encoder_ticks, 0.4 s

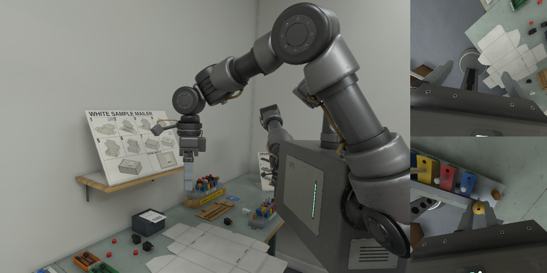R joints 12 120 -125 106 20 14 -96, -79 -682 86, 0 0 -100, -12 -99 0, 24. L joints 155 -6 -135 96 -27 59 -160, 457 9 412, 0 0 -100, 0 -100 0, 110. Torso joints 729. Camera 467 640 605, -8 -99 -12, -100 8 3
2181,3412,621,3258,2274,2209,954,24,3806,1977,512,3141,1743,2714,232,110,729

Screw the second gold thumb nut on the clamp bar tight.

2268,3446,621,3264,2179,2212,1518,18,3806,1977,512,3142,1743,2714,233,110,729
